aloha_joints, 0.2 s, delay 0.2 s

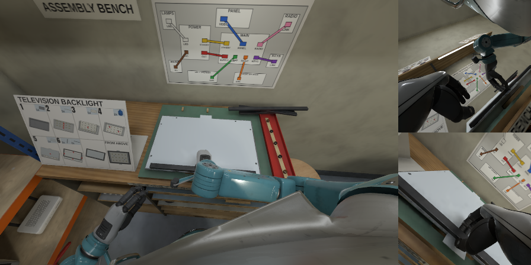R joints 18 24 -60 125 -16 -107 81, 345 -119 67, 4 0 -100, 91 -42 4, 17, tips 15 31 124, 21 63 125, 4 64 125. L joints 52 54 -125 113 -105 -63 142, 302 97 112, 56 -66 -50, -32 38 -87, 18, tips 15 -31 124, 21 -64 125, 4 -63 125. Torso joints 383. Base. Head -20 52. Camera 114 -26 613, 58 -21 -79, -34 -94 0
[0.902, 0.944, -2.180, 1.974, -1.828, -1.104, 2.485, 0.18, 0.015, -0.031, 0.124, 0.021, -0.064, 0.125, 0.004, -0.063, 0.125, 0.313, 0.414, -1.051, 2.190, -0.280, -1.862, 1.415, 0.18, 0.015, 0.031, 0.124, 0.021, 0.063, 0.125, 0.004, 0.064, 0.125, 0.383, 0.000, 0.000, 0.000, -0.348, 0.906]

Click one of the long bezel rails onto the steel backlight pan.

[0.903, 0.945, -2.180, 1.975, -1.828, -1.104, 2.485, 0.18, 0.015, -0.031, 0.124, 0.021, -0.064, 0.125, 0.004, -0.063, 0.125, 0.311, 0.413, -1.055, 2.184, -0.283, -1.857, 1.418, 0.27, 0.016, 0.025, 0.125, 0.021, 0.067, 0.125, 0.005, 0.067, 0.125, 0.383, 0.000, 0.000, 0.000, -0.346, 0.906]
